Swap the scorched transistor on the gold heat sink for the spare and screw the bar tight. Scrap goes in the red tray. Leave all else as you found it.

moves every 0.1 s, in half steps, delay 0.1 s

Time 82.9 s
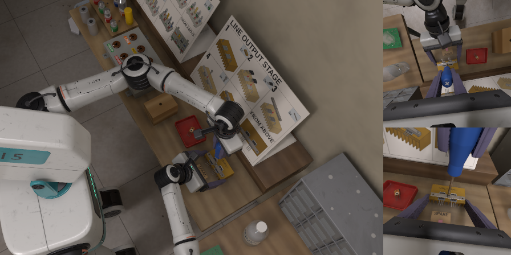C566 R532850369561571536550500414112e507800272 L533812370500600500463500593027e470757409

L500490500500502500500
L500488500500444500500
L500494500500402500500
L500498500500386500500
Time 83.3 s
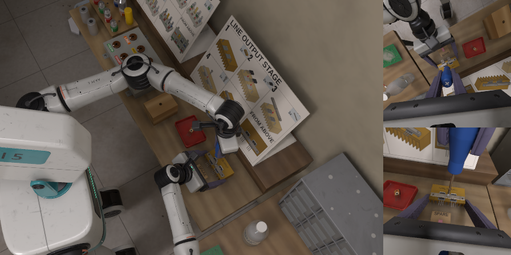C566 R532850369561571536550500414112e507800272 L533811370500600500470500596027e470756409

L500500500500384500500
L500500500500384500500
L498500501500384500500
L498500501498384501500e497490503
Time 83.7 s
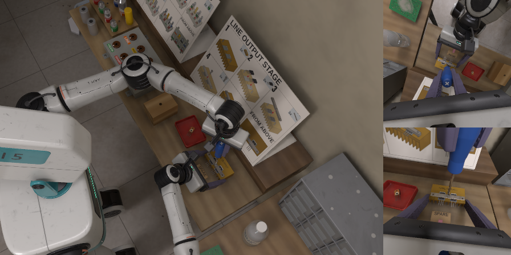C566 R532850369561571536550500414112e507800272 L533811370500600500408500538027e470756409

L500500500498382501500
L500498500500382500500
L499498498500384500500
L500500500500384500500
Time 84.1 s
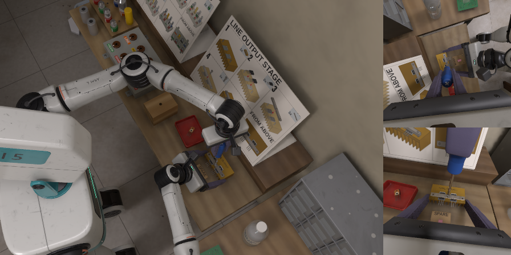C566 R532850369561571536550500414112e508800272 L532811370500600500413499452027e470754409

L500500500500382500500
L500500500500382500500
L499500498500382500500
L499500498500382500500
